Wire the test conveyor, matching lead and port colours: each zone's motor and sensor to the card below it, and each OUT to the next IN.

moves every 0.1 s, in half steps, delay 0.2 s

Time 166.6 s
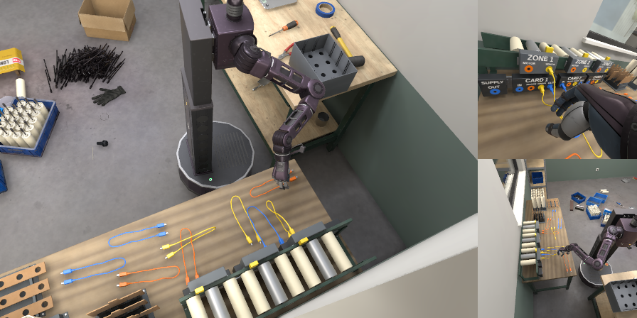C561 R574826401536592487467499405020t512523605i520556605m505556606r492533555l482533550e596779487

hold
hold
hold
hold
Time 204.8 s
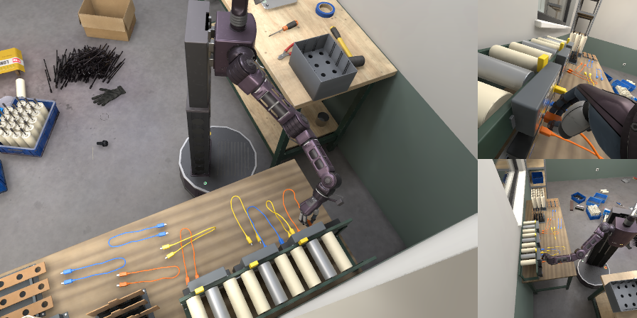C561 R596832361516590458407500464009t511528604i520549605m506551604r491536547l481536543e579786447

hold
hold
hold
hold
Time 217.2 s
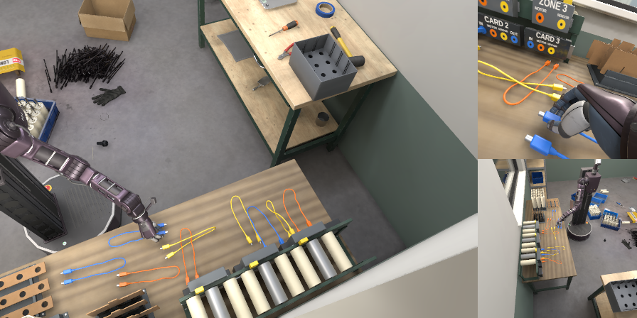C561 R444864356541591511526500403010t513528604i519550605m505551605r492534551l482533546e360819406

R491418520500550500500t502517494i499490497m500492497r500501498e531468552
R489414522500556500500t502519493i498489496m500491496l500501498e530470537
R482418515498558499500t502520492r500501498e528472524
R469430505498558499500e523478514
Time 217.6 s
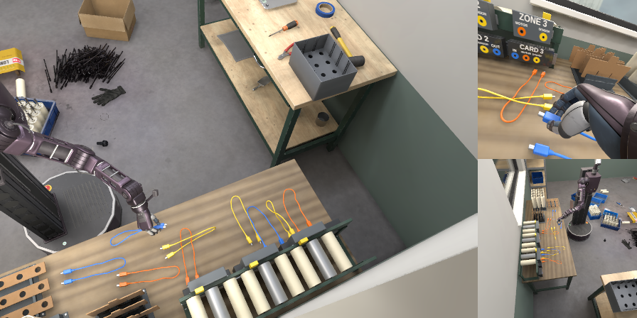C561 R443849359542591501502501400010t512528604i520550605m505551605r492534549l482535544e365814417

R454450493498558499500r500501499e520482511
R442472479500558500500e517482514
R442488464500560500500e527470513
R453496451499560502500e546458502
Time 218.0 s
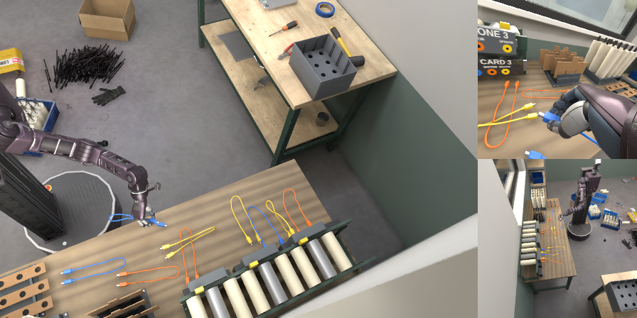C561 R437835359540590484462500407010t512528604i519550605m505551605r492535547l482535543e369809421

R479496441499558502500e566442479
R506494430498558499500e586424450
R524468432495552496500e589408441
R527428442488542492500e576402453
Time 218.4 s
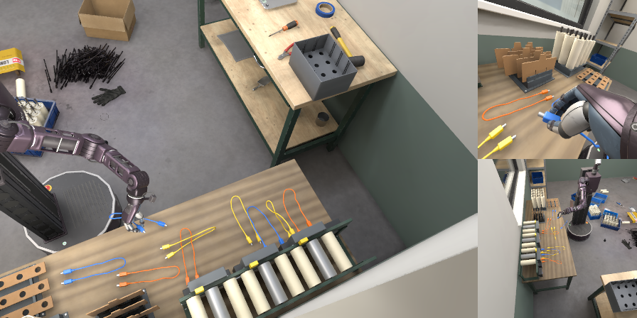C561 R428834350530590469428500430010t512528604i519550605m505551605r492535547l482535543e378801421

R521392461481528487500t502517494i499490496r500501500e555404486
R509370480475514488500t502514496i499492497m499493497e536406524
R500364494473504487500t502515495e522408547
R498362499473500487500t503517494i499491497m499492496e512422546
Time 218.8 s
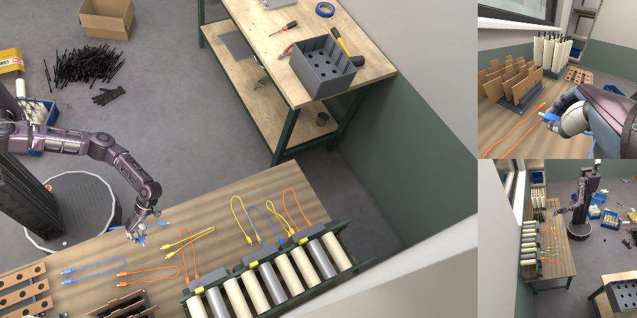C561 R433821337523586455411501455010t512528604i519550605m505551605r492536547l482535543e393782413

R498364499475500488500t503520492i499490496m500491495
R499366497474500489500m500490495
R497368495474500489500m500491496
R499374497475500488500t503520492i497490496
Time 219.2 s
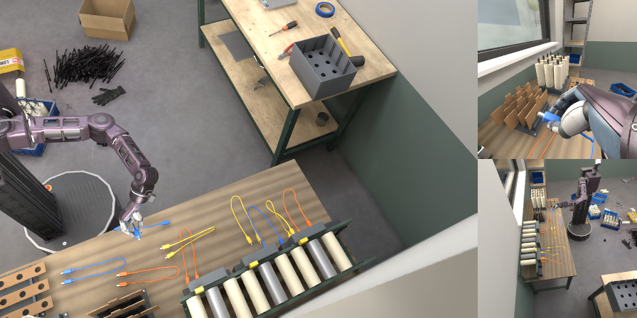C561 R434793336530574440410501456010t512527604i520549605m505550605r492536547l482535543e396766422

R499388497478500489500
R498406499482500492500
R499426497485500493500
R498446499487500494500
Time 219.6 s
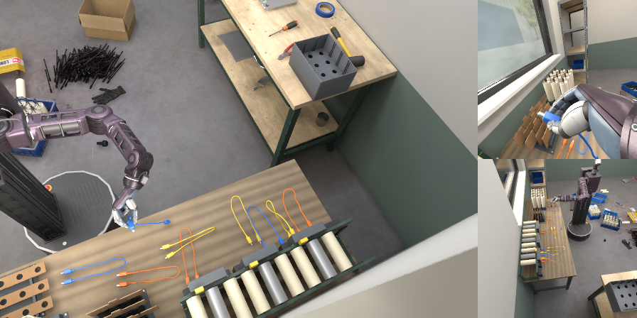C561 R434768335535561429410500456010t512528604i520550605m505551605r492536547l482535543e396759425

R498466499
R497484501
hold
Rt502514496i499492497m500493497
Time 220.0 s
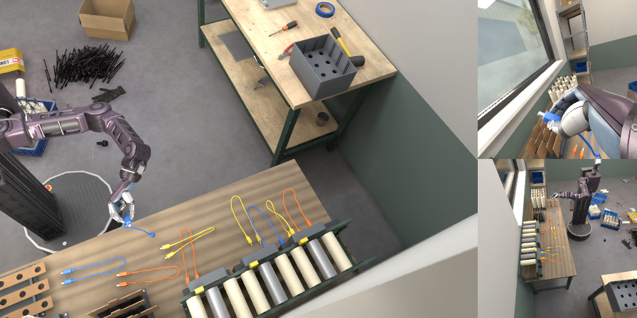C561 R435756334537553424410500456010t512528604i519550605m505551605r492536547l482535543e396756425

hold
R496498501
hold
hold
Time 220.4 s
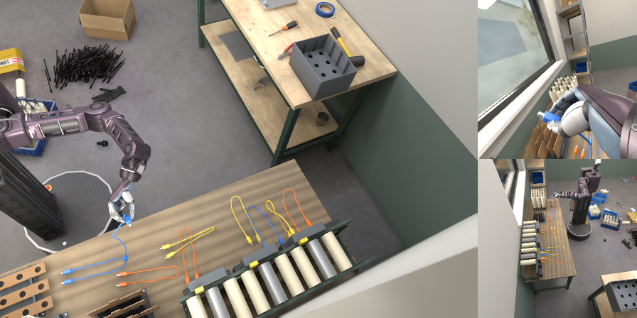C561 R435755334537553424410500456010t512527604i520549605m506550605r492536547l482535543e396756425

hold
hold
hold
hold
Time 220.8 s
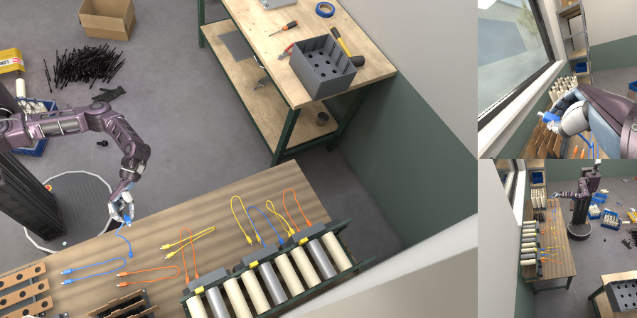C561 R435755334537553424410500456010t512527605i520549605m506550605r492536547l482535543e396756425

hold
hold
hold
hold
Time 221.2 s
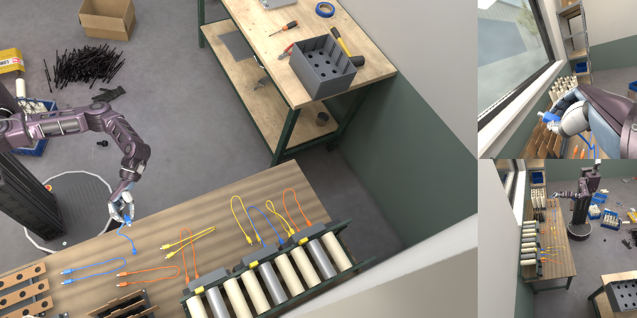C561 R435755334537553424410500456010t512527605i520549605m506550605r492536547l482535543e396756425

hold
hold
hold
hold
